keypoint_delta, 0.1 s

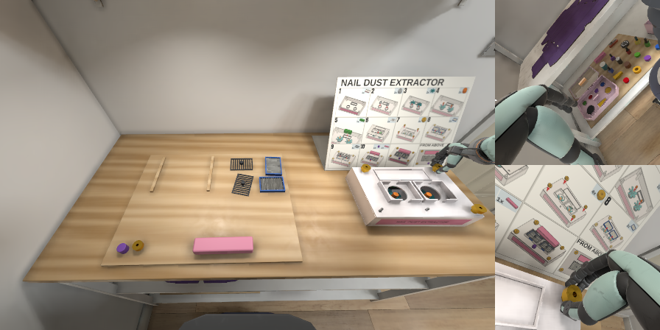R 583 430 370, -1 100 -1, 44 2 90, 16, tips 11 24 104, 21 52 106, 6 55 105. L -332 842 -104, 0 100 0, 0 0 -100, 81, tips 13 10 103, 18 -89 104, 3 -89 105. Base. Head 0 38. Camera 1311, 0 75 66, 100 0 0

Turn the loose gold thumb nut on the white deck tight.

R500500500499500520501500481t502511497i498491497m500492497 L500500500 B500500500
